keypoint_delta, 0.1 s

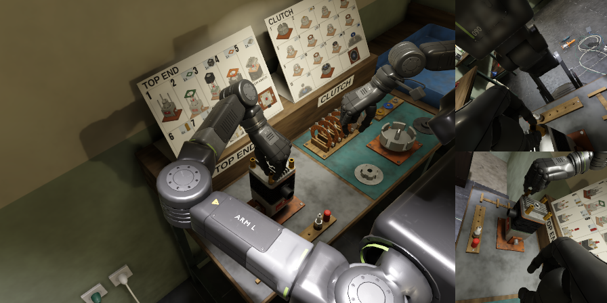R 286 696 715, 0 100 0, -99 0 -15, 13, tips 15 27 124, 15 67 125, 6 43 74, -10 40 66, -22 40 59. L 44 704 581, 1 100 0, -74 0 67, 1, tips 15 -36 124, 16 -58 125, 7 -45 63, -10 -42 56, -22 -41 51. Base. Camera 1787, -7 72 69, 100 10 0

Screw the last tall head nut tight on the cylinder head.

R500501500495499499504499501t500500500i500500500m500500500r500500500l500500500 L501500500509500502487500498t501485495i503516494m500500500r500500500l501500500 B500500500
